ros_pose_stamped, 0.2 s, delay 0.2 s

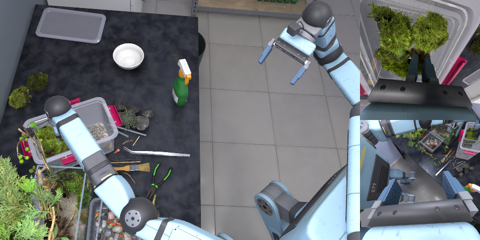R 445 -82 488, -9 80 -60, 99 13 2, 94. L 875 401 139, 20 3 -98, 93 -32 18, 13. Camera 240 595 1268, 30 -40 -87, -69 -71 9
right_pose: {position: {x: 0.4449, y: -0.0824, z: 0.4879}, orientation: {x: -0.584, y: -0.677, z: -0.302, w: 0.331}}
right_gripper: {position: 0.0940}
left_pose: {position: {x: 0.8748, y: 0.4009, z: 0.1394}, orientation: {x: 0.808, y: 0.580, z: 0.090, w: 0.046}}
left_gripper: {position: 0.0126}

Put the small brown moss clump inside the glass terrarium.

right_pose: {position: {x: 0.4447, y: -0.0824, z: 0.4879}, orientation: {x: -0.584, y: -0.677, z: -0.302, w: 0.330}}
left_pose: {position: {x: 0.8823, y: 0.3963, z: 0.1551}, orientation: {x: 0.809, y: 0.580, z: 0.090, w: 0.046}}
left_gripper: {position: 0.0296}
